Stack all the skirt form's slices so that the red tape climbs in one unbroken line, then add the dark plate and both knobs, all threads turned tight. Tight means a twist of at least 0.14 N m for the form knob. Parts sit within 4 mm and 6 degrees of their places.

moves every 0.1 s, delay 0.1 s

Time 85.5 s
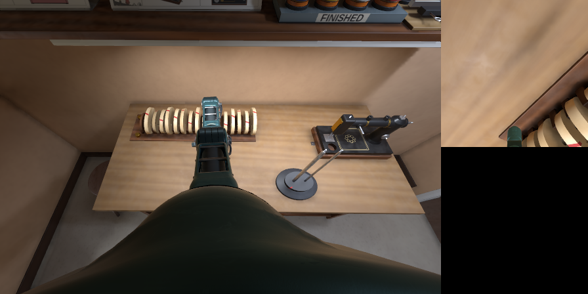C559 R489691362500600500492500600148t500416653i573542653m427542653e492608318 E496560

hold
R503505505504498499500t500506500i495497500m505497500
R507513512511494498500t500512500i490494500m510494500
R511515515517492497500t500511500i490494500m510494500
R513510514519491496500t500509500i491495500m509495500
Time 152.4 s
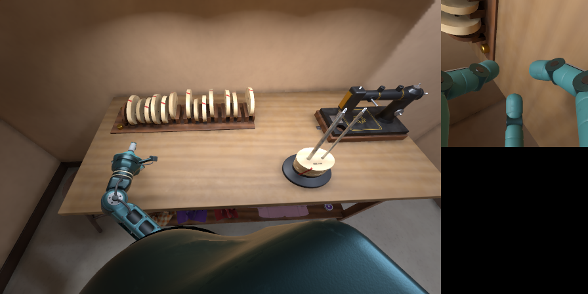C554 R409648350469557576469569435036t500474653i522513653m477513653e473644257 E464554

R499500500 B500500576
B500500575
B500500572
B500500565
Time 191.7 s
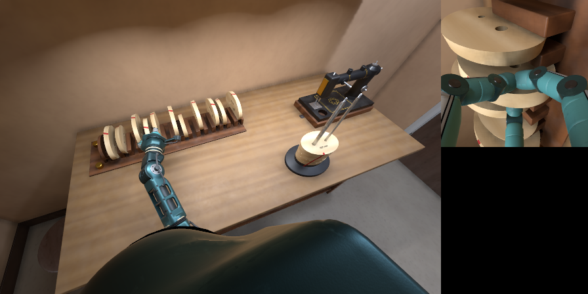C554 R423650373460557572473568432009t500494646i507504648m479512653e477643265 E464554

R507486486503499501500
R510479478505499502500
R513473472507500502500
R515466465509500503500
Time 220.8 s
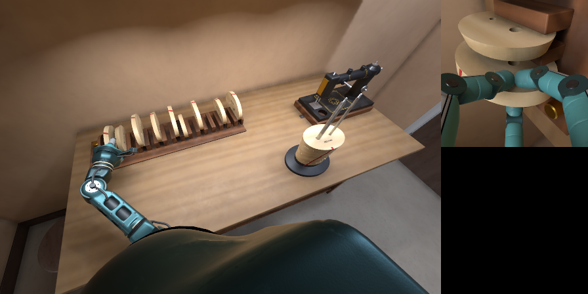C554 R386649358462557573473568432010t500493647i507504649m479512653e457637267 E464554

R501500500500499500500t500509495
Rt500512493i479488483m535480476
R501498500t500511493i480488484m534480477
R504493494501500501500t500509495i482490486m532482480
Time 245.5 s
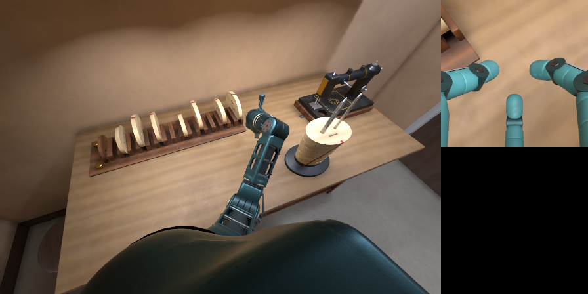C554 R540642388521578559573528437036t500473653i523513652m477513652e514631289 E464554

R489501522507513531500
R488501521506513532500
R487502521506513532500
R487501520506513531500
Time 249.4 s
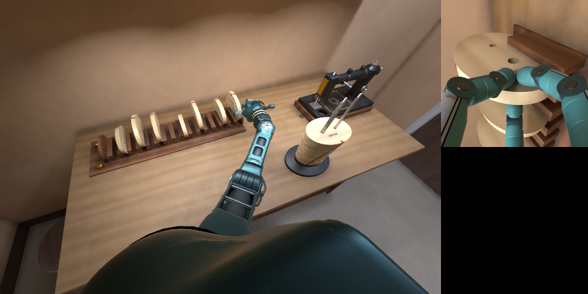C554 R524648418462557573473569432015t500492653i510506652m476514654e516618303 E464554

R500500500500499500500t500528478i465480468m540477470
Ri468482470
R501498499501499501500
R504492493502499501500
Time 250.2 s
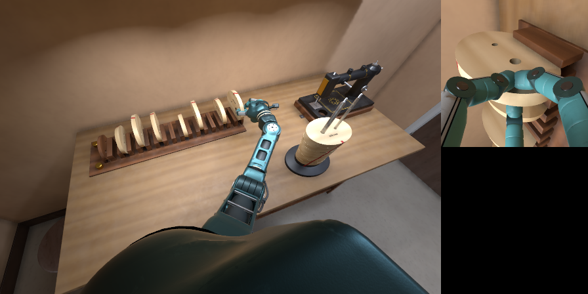C554 R527642411459553574473571435008t500494651i505503650m478513653e517623297 E464554

R519457455511499499500
R515472470508499486500
R510490488504499472500
R508500498501500465500
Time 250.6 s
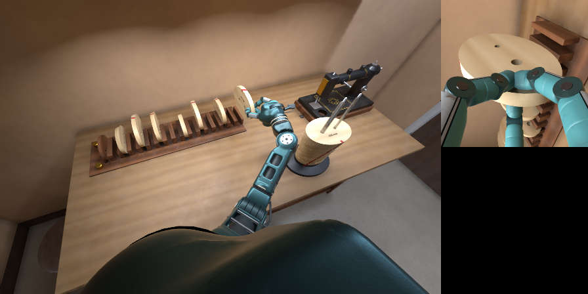C554 R535626396462545581479581445008t500494651i505503650m478513652e518631286 E464554

R508501500501500463500
R509498500501500463500
R510494499501500464500
R511491498501500464500
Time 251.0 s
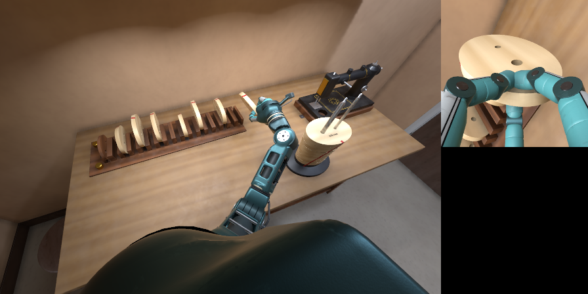C554 R539627395490557581523581446008t500494651i505503650m478513652e517632286 E464554

R511490497501500464500
R511488496501500464500
R511486495500500464500
R511485494500500463500
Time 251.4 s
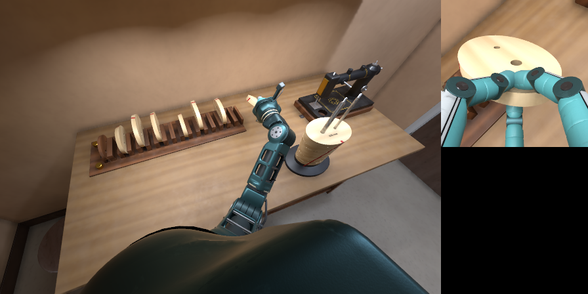C554 R545622394521553582561558447008t500494651i505503650m478513652e515632286 E464554

R512484493499500463500
R512484492498501463500
R513483491498501464500
R513483490496501464500
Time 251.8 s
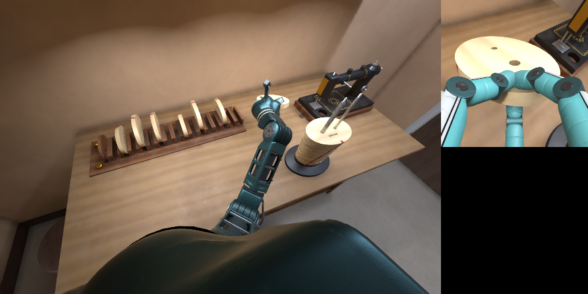C554 R551615391546536581582517446008t500494651i505503650m478513652e513633285 E464554

R514482489495502464500
R514482488494502464500
R514481488493502464500
R514479487493502464500
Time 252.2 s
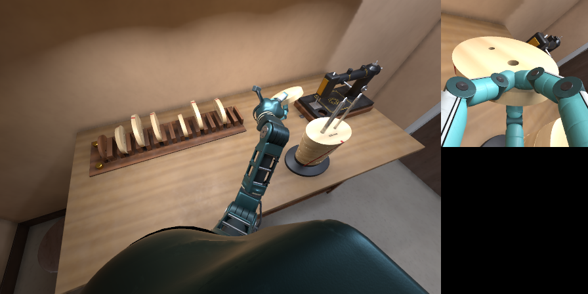C554 R557608386561512578577469445008t500494651i505503650m478513652e512634284 E464554

R514477486492502464500
R512475484491503464500
R511472483490504465500
R509470481490504465500
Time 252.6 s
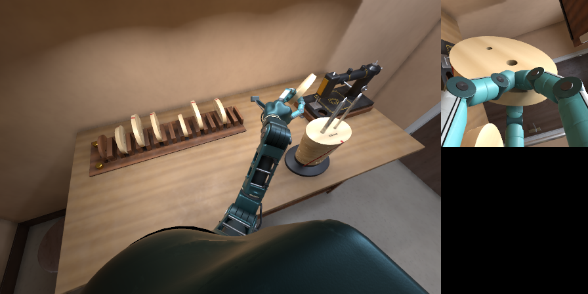C554 R563597380563488577548428449008t500494651i505503650m478513652e512635283 E464554

R508468479490505465500
R506468477489506466500
R505468476487507466500
R505470476486509467500
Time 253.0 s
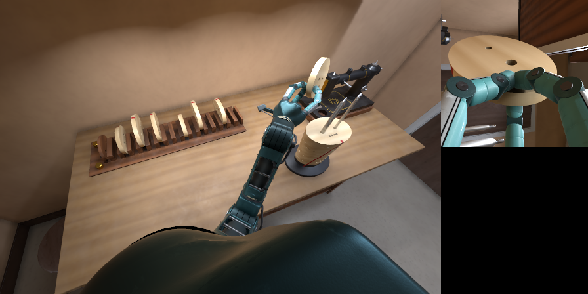C554 R566584372557469576502408461008t500494651i505503650m478513652e513635282 E464554

R507474475485510468500
R509480475482510470500
R511486476479511472500
R514495478477512475500
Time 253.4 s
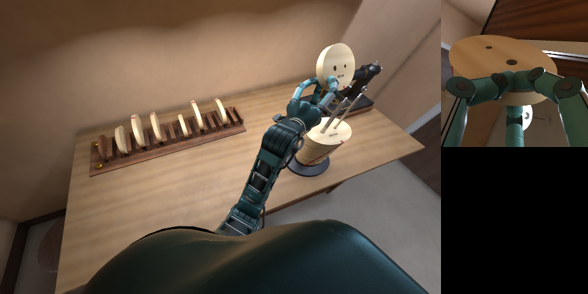C554 R569573361550462577455412486008t500494651i505503650m478513652e514634282 E464554

R518503480474512478500
R521511482472512481500
R523515483472512484500
R520515486477510488500
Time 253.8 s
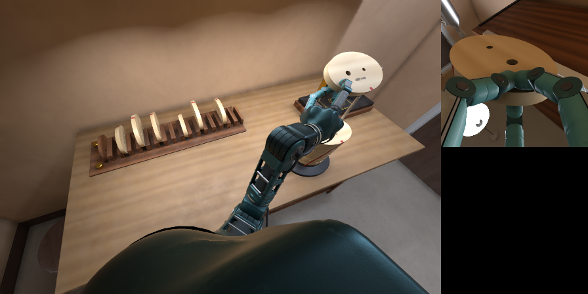C554 R577574352553475581429434526008t500494651i505503650m478513652e516634282 E464554

R515512489483507492500
R507507494490504496500
hold
R499499500
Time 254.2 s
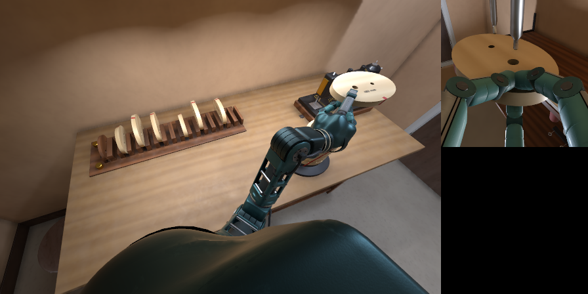C554 R584579347559490580426454549008t500494651i505503650m478513652e517634282 E464554

hold
R500499500501499500500
R500500500500497500500
R501502499499496501500
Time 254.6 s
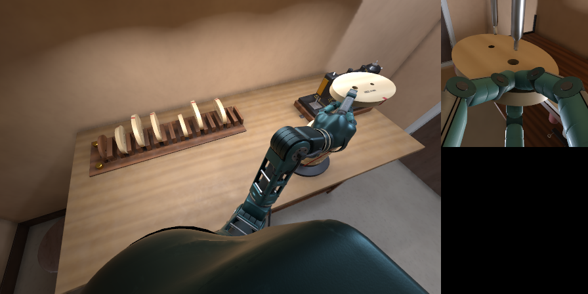C554 R584579348559490580426454549008t500494651i505503650m478513652e517634282 E464554

R501502498498495501500
R500502498498495501500
R499504499499496501500
R500507499
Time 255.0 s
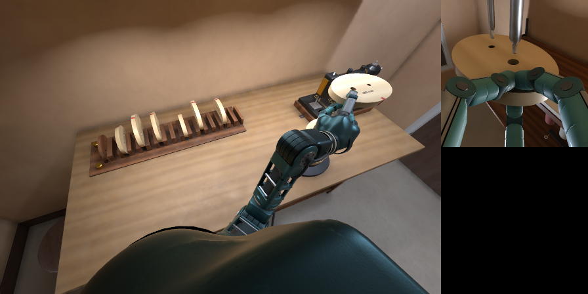C554 R584580347554493584424454545008t500494651i505503650m478513652e519634280 E464554

R500509500
R499510500
R499512500
R500514500
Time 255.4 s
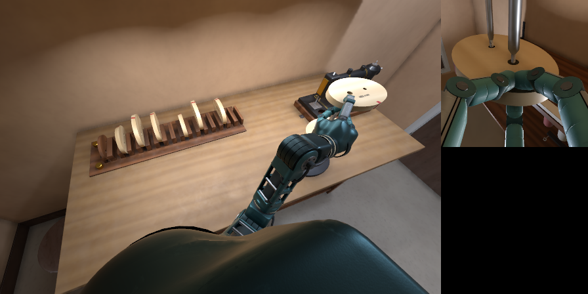C554 R584584347552494585423453544008t500494651i505503650m478513652e518635278 E464554

R500519500
R500524499
R500534500
R500541500
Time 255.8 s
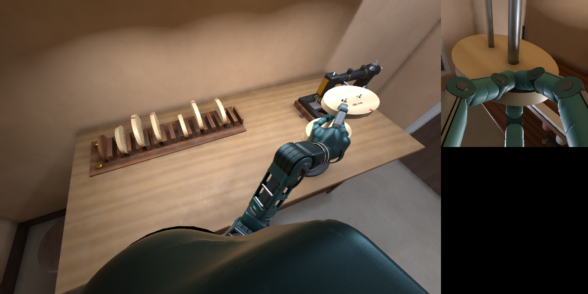C554 R584592347552494585423453544008t500494651i505503650m478513652e514639273 E464554

R499539499
R499530499
R500516500
hold
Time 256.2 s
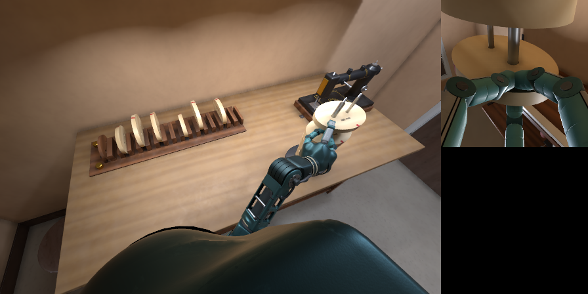C554 R584608347552493585423453544008t500495651i505503650m478513652e508643264 E464554

hold
R499503499499500500500t500525481m538478472
R499507499498500501500t500516488i479488482m531482481
R499508499498500502500t500496498i500500497m514492494
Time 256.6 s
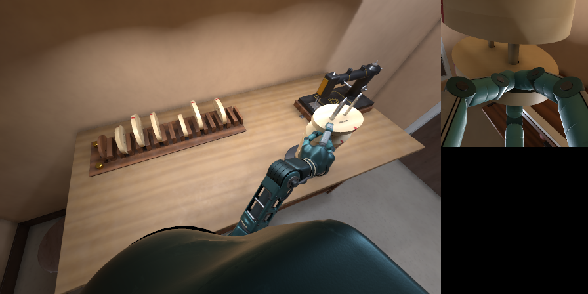C554 R584610347552494585423454544008t500494651i505503650m478513652e507644263 E464554

R499507499498500503500t500481502i515509503m501499500
R499507499496500503500t500480502i517510503m499500500
R499505499495500504500t500481503i518510504
R499503499495500504500t500492501
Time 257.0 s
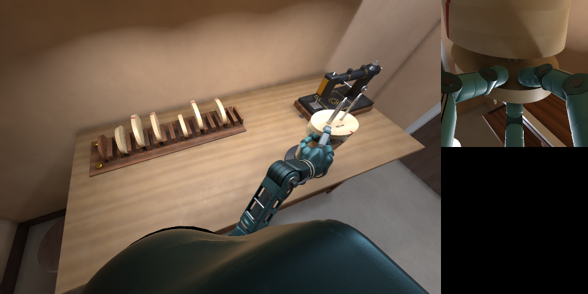C554 R583613347553500585425453546026t500479652i515509651m478512652e507644263 E464554

R500502499495500505500t500499500i504502500
R500501499495500505500i499500500
R499500499494500506500
R497499496492500506500i498499500
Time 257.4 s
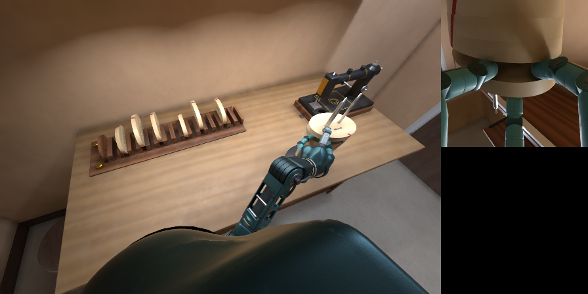C554 R583615346552509585428451550038t500472653i525514653m477513652e509642266 E464554

R496498493491500506500t500501500
R495498492491500505500
R495500492492500505500
R497506495495500503500
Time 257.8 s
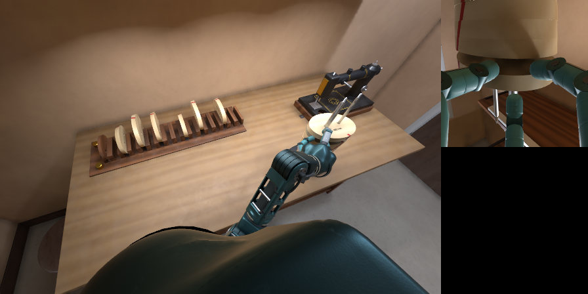C554 R582615344551524583433452556037t500474652i523513653m477513652e512640270 E464554

R500512499
R501514502
R502512502
R501506502
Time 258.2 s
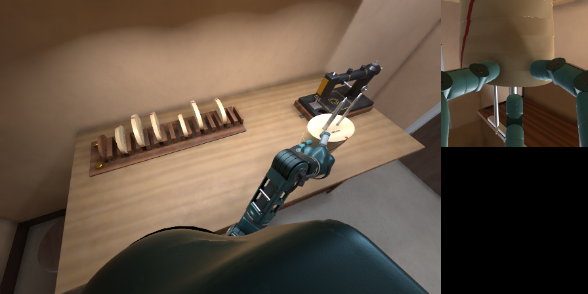C554 R581619343550529581434453558036t500474653i523513653m477513652e512641270 E464554

hold
R500500500
hold
R499499498
R492493491
